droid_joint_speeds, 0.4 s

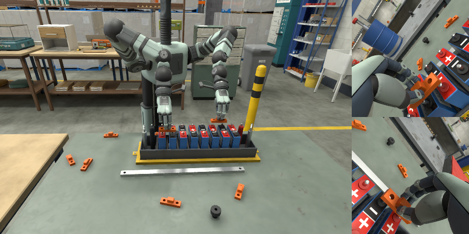R joints 138 33 37 108 60 7 4, 542 -283 164, 1 0 -100, 87 -49 1, 9, tips 13 29 104, 20 51 105, 6 51 105, -8 36 47. L joints 122 5 52 87 28 6 -32, 599 -56 167, 17 -10 -98, -85 50 -19, 9, tips 13 -28 104, 20 -50 105, 5 -50 105, -9 -36 47. Torso joints 785. Base. Camera 1135 -635 572, -74 49 -47, 54 84 2

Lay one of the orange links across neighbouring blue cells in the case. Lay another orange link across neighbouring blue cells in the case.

[-0.10, 0.02, 0.03, 0.02, 0.01, 0.10, 0.02, 1.00, 0.000, 0.000, 0.000, 0.000, 0.000, 0.000, 0.000, 0.000, 0.000, 0.000, 0.000, 0.000, -0.03, -0.07, -0.01, -0.09, 0.05, -0.11, 0.01, 1.00, 0.000, 0.000, 0.000, 0.000, 0.000, 0.000, 0.000, 0.000, 0.000, 0.000, 0.000, 0.000, -0.001, 0.000, 0.000, 0.000]
